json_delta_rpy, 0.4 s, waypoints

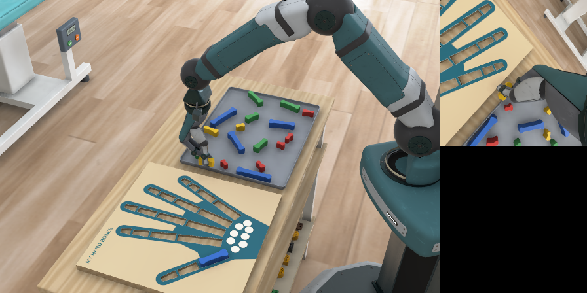R 478 -254 62, -50 33 -80, 66 -44 -60, 0, tips 47 46 119, 21 45 120, 5 41 64. Base. Camera 727 819 1001, -19 -75 -64, -97 25 0

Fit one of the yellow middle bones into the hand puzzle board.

{"arm": {"position": {"x": 83.3, "y": 48.6, "z": -7.0}, "rotation": {"roll": 0.1, "pitch": -0.1, "yaw": -16.1}, "thumb": {"thumb_x": -2.3, "thumb_y": 2.3, "thumb_z": -0.4}, "index": {"index_x": 0.5, "index_y": -0.5, "index_z": -0.3}, "middle": {"middle_x": 0.0, "middle_y": -0.7, "middle_z": 0.3}}, "base": {"forward": 0.1, "left": 0.0, "turn_left": 0.0}}
